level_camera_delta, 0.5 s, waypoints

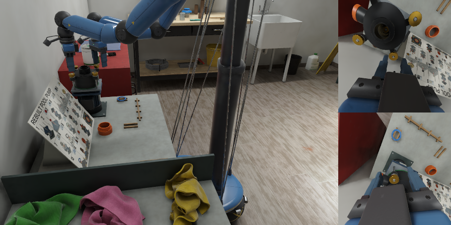R -372 468 1334, 0 100 0, 73 0 -68, 70. L -478 441 1190, -5 100 1, 44 3 -90, 38. Base. Camera 724, 1 50 86, 100 -1 0

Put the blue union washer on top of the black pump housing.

R583587549500518500500 L556438454514438519500 B500500500
